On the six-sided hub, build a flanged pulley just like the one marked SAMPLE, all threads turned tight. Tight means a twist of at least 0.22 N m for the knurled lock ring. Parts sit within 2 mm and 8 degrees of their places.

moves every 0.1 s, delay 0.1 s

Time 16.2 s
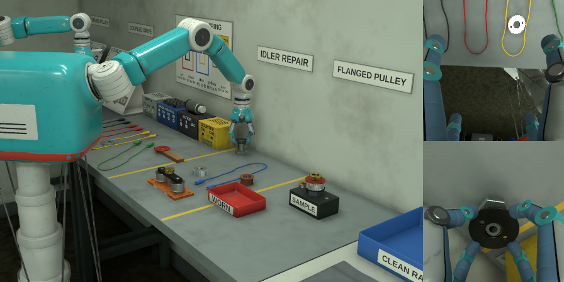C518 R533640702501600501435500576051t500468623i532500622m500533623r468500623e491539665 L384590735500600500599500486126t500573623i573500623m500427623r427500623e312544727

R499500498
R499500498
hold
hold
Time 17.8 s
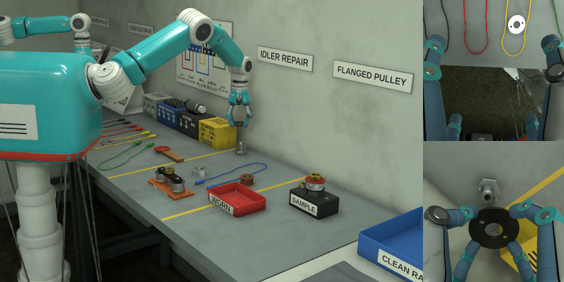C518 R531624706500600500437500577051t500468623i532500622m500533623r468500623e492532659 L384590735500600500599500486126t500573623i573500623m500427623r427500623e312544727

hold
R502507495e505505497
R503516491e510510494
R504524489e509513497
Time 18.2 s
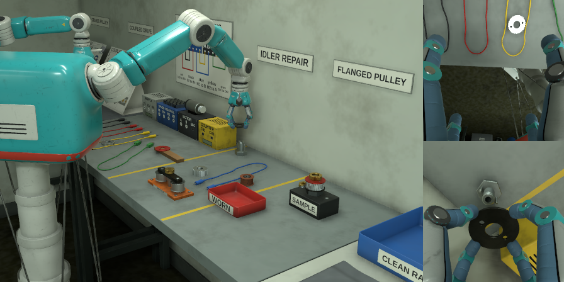C518 R532628704500600500436500577051t500468623i532500622m500533623r468500623e493534657 L384590735500600500599500486126t500573623i573500623m500427623r427500623e312544727

R505526490e507515502
R503520493e504512503
R501513497500499500500e502508503
R499505499
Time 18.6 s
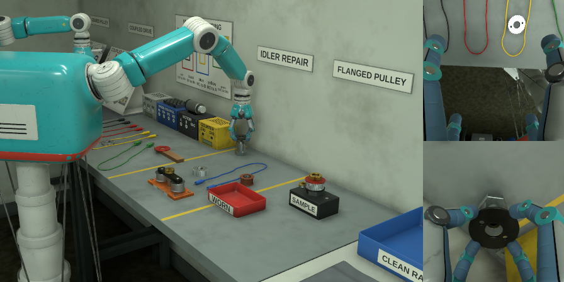C518 R533637702500600500436500577051t500468623i532500622m500533623r468500623e495539658 L384590735500600500599500486126t500573623i573500623m500427623r427500623e312544727

hold
R499499499
hold
hold
R500499499500501500500
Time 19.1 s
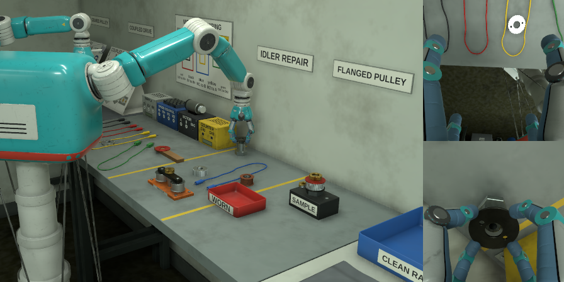C518 R533638701500600500436500577051t500468623i532500622m500533623r468500623e496540658 L384590735500600500599500486126t500573623i573500623m500427623r427500623e312544727

R500500500
R500502500e495501509
R500502499e491499515
R500501499e490498515
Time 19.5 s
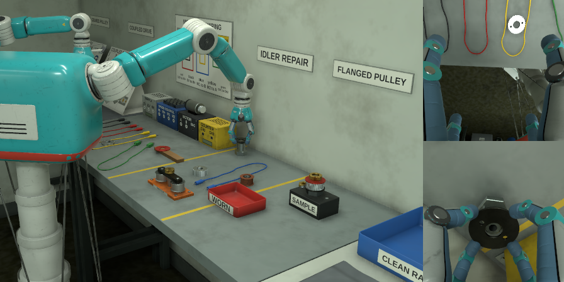C518 R533639701500600500437500577051t500468623i532500622m500533623r468500623e494540662 L384590735500600500599500486126t500573623i573500623m500427623r427500623e312544727

Re491499514
R500500498
hold
hold
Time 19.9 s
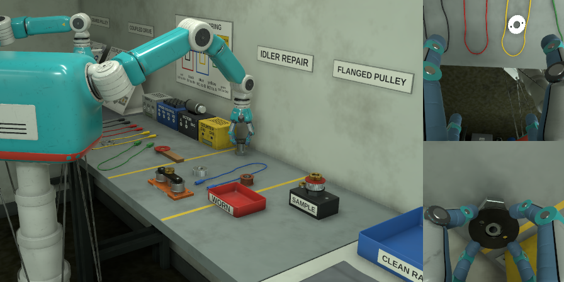C518 R533640701500600500437500577051t500468623i532500622m500533623r468500623e491539665 L384590735500600500599500486126t500573623i573500623m500427623r427500623e312544727

R499500499
hold
R500498499
R499499499
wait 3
R500499499
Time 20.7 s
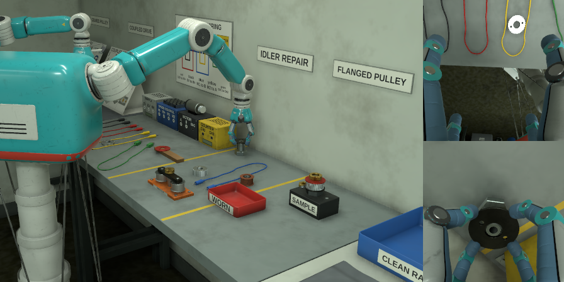C518 R533640701500600500437500577051t500468623i532500622m500533623r468500623e491539665 L384590735500600500599500486126t500573623i573500623m500427623r427500623e312544727

hold
R499500499
R499501498501500499500
R499501498i472501488m501471487r529501487
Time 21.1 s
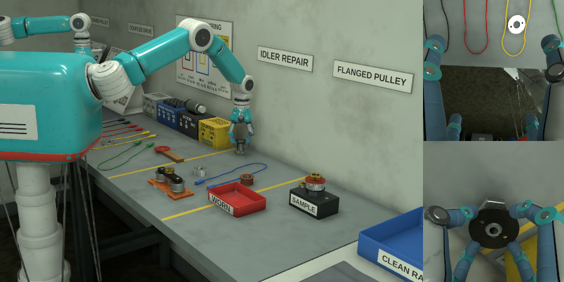C518 R533640701500600500437500577051t500468623i532500622m500533623r468500623e491539665 L384590735500600500599500486126t500573623i573500623m500427623r427500623e312544727

hold
hold
hold
R499499499
R499500498
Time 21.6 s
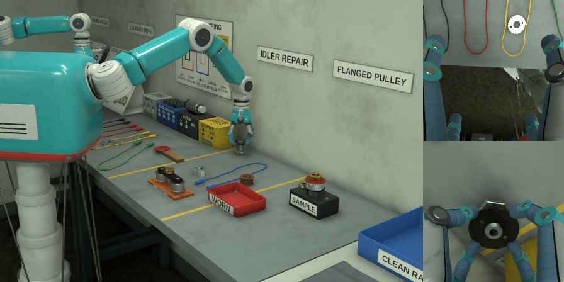C518 R532641701501600501437500577051t500468623i532500622m500533622r468500623e491539665 L384590735500600500599500486126t500573623i573500623m500427623r427500623e312544727

hold
hold
R499497499
R499488500
R499478501e500489492
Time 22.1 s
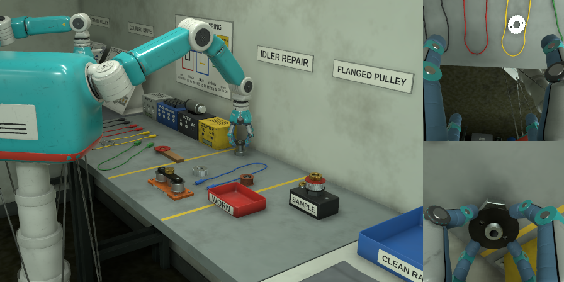C518 R532641701501600501437500577051t500468623i532500622m500533622r468500623e491538665 L384590735500600500599500486126t500573623i573500623m500427623r427500623e312544727

R498470506e501487488
R497467510e502488488
R497471511499500501500e501492491
R497480508e502497494
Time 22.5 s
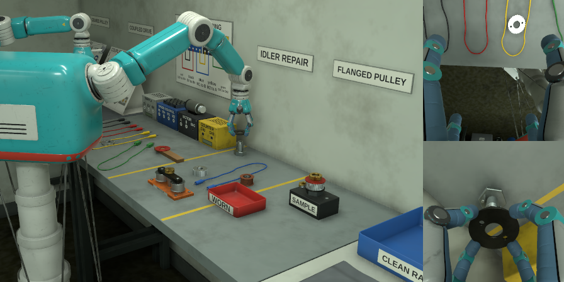C518 R531628704500600501437500577051t500468623i532500622m500533622r468500623e491533660 L384590735500600500599500486126t500573623i573500623m500427623r427500623e312544727

R498490504e501499497
R500496501
hold
hold
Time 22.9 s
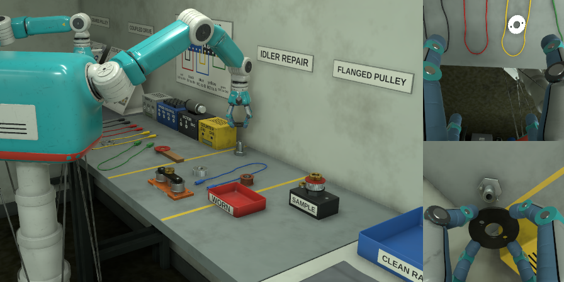C518 R531625706500600500437500577051t500468623i532500622m500533622r468500623e492533659 L384590735500600500599500486126t500573623i573500623m500427623r427500623e312544727

R501507495e504504496
R502516491e509509492
R502522488
R502524488
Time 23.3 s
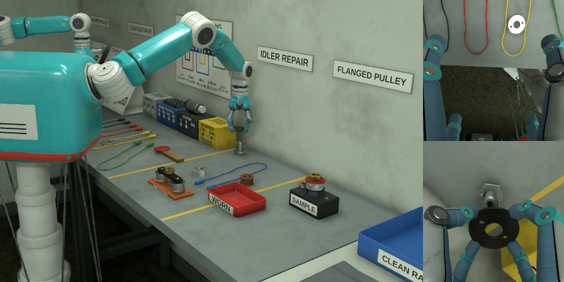C518 R532631703500600500437500577051t500468623i532500622m500533622r468500623e494536657 L384590735500600500599500486126t500573623i573500623m500427623r427500623e312544727

R501520492501500499500
R500513496
R500505498
hold
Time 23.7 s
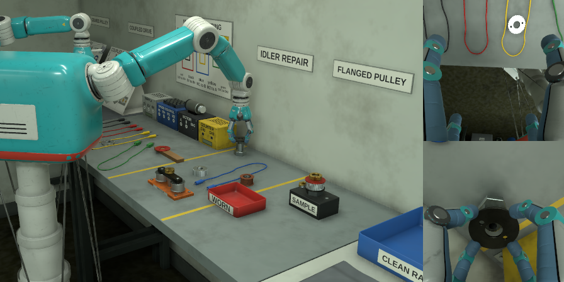C518 R532638701501600500437500577051t500468623i532500622m500533622r468500623e495539658 L384590735500600500599500486126t500573623i573500623m500427623r427500623e312544727

R500498500
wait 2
R500499499500501500500
R500500500
R500501500t500520493i472501488m501471487r529501487
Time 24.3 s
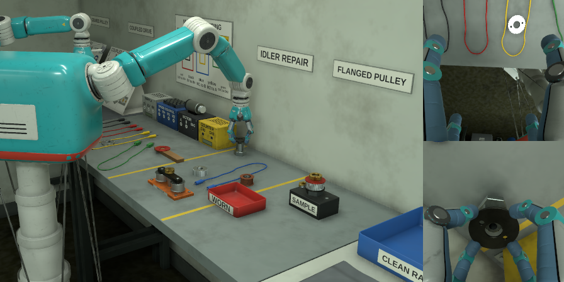C518 R532638701501600500437500578051t500468623i532500622m500533622r468500623e495539658 L384590735500600500599500486126t500573623i573500623m500427623r427500623e312544727

R500502499i472501488m501471487r529501487
R500502499i472501488m501471487r529501487
Ri472501488m501471488r529501487
R500500499i472501488m501471487r529501487
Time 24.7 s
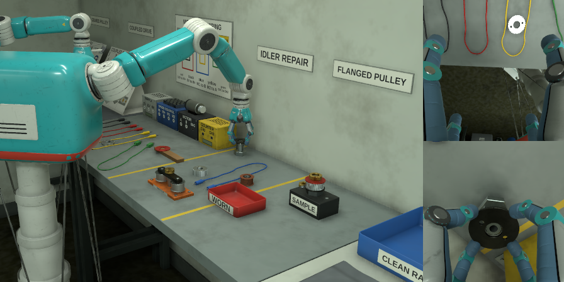C518 R532640701501600500437500578051t500468623i532500622m500533622r468500623e495540659 L384590735500600500599500486126t500573623i573500623m500427623r427500623e312544727

R500500499i472501488m501471487r529501487e499501503
R500501499i472501488m501471487r529501487e496500507
R500501500i472501488m501471487r529501487e493499511
R499501499i472501488m501471487r529501487e491499515
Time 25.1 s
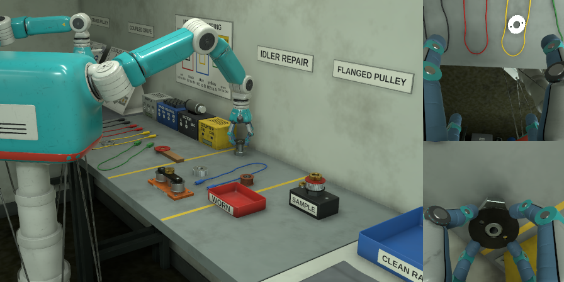C518 R532640701500600500437500578051t500468623i532500622m500533622r468500623e494540661 L384590735500600500599500486126t500573623i573500623m500427623r427500623e312544727

R499501499i472501488m501471487r529501487e489499517
Ri472501488m501471487r529501487e493499510
Ri472501488m501471488r529501487
hold
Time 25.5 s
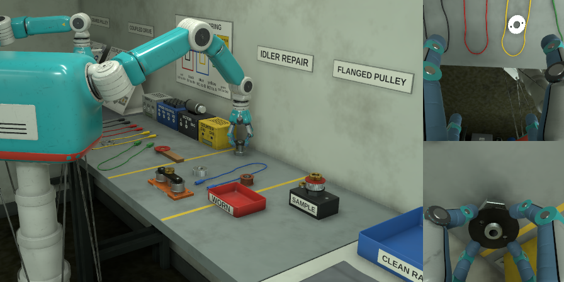C518 R532641701501600500437500578051t500468623i532500622m500533622r468500623e491539666 L384590735500600500599500486126t500573623i573500623m500427623r427500623e312544727

hold
hold
R499500498
R499501498
R499501498
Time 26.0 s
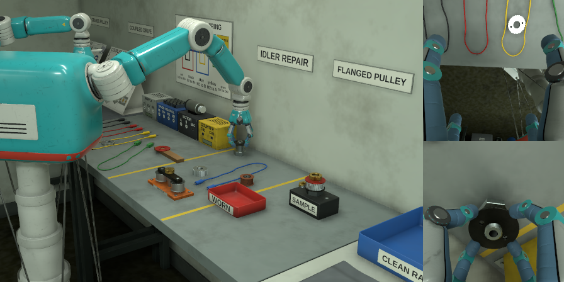C518 R532642701501600500437500578051t500468623i532500622m500533622r468500623e491539666 L384590735500600500599500486126t500573623i573500623m500427623r427500623e312544727

hold
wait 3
R499499498
hold
R499499499
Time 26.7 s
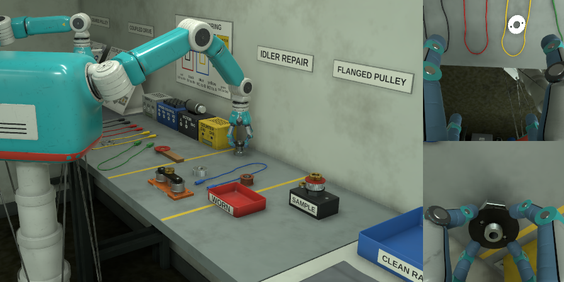C518 R532642700501600500437500578051t500468623i532500622m500533622r468500623e491539666 L384590735500600500599500486126t500573623i573500623m500427623r427500623e312544727

hold
hold
R500488499
R500477500e501487488
R499468506e502485485
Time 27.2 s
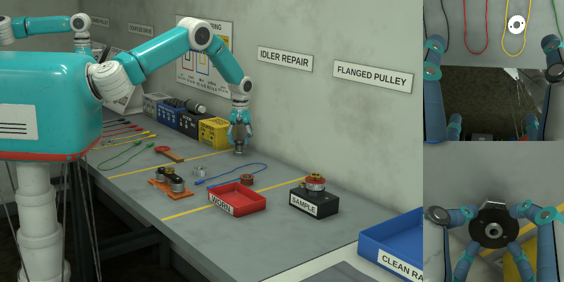C518 R532638701501600500437500578051t500468623i532500622m500533622r468500623e491536663 L384590735500600500599500486126t500573623i573500623m500427623r427500623e312544727

R499466511e501488488
R499472513i472501488m501471488r529501487e501493491
R499481510i472501488m501471488r529501487e502498494
R499489505i472501488m501471488r529501487e501499497
